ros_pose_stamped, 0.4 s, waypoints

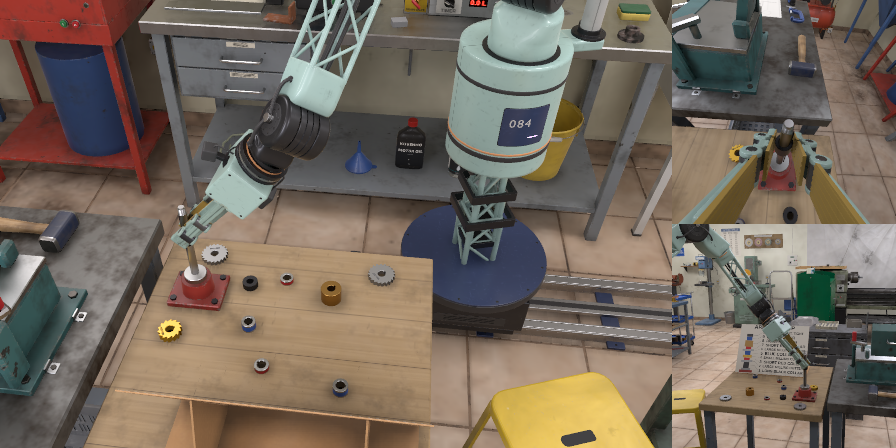R 526 -850 180, -24 -60 -76, -93 36 0, 27. Base. Camera 1429 -724 994, -73 13 -68, 17 99 0
pose: {position: {x: 0.5258, y: -0.8501, z: 0.1797}, orientation: {x: 0.530, y: -0.776, z: 0.192, w: 0.284}}
gripper: {position: 0.0268}
base: {forward: 0.0000, left: 0.0000, turn_left: 0.000}

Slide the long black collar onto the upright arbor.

pose: {position: {x: 0.5262, y: -0.8490, z: 0.1131}, orientation: {x: 0.531, y: -0.776, z: 0.193, w: 0.282}}
gripper: {position: 0.0000}
base: {forward: 0.0000, left: -0.0001, turn_left: 0.000}
